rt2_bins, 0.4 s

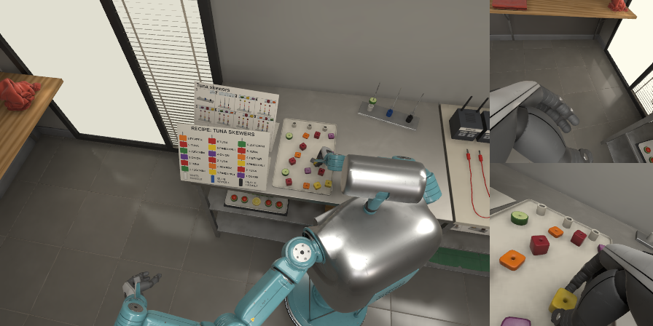R 480 -156 25, 21 23 -95, 72 -69 -1, 14, tips 15 26 124, 15 65 125, 7 44 71. L 218 684 340, 37 -64 -67, -52 -74 42, 36, tips 15 -21 125, 21 -72 126, 4 -72 125. Base. Camera -176 470 1433, 49 -19 -85, -45 -89 -6

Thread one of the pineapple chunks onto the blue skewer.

0 130 122 152 128 128 128 255 128 128 128 128 128 128 128 128 125 128 128 128 128 128 128 159 128 128 128 128 128 128 128 128 128 128 128 128
